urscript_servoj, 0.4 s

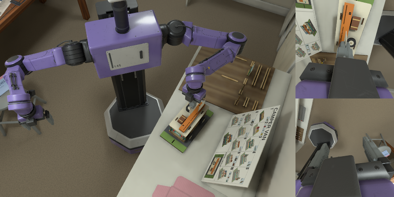R joints 134 108 68 124 -26 -152 82, 329 -461 231, 0 0 -100, 0 -100 0, 94. L joints 77 70 117 132 -47 -127 52, 404 242 218, 14 3 -99, -79 -60 -13, 0. Torso joints 739. Base. Camera 918 -74 1298, -48 10 -87, 24 97 -3
servoj([2.3449, 1.8922, 1.1889, 2.1685, -0.4468, -2.6530, 1.4328]) # right
rq_move(0) # right
servoj([1.3470, 1.2135, 2.0409, 2.2999, -0.8142, -2.2146, 0.9118]) # left
rq_move(254) # left
set_torso([0.739])
set_base([0.000, 0.000, 0.0000])

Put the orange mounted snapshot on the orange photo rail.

servoj([2.3459, 1.8935, 1.1875, 2.1684, -0.4480, -2.6523, 1.4314]) # right
servoj([1.2683, 1.2089, 2.0430, 2.2657, -0.9346, -2.1434, 0.8259]) # left
set_base([0.000, 0.000, -0.0001])
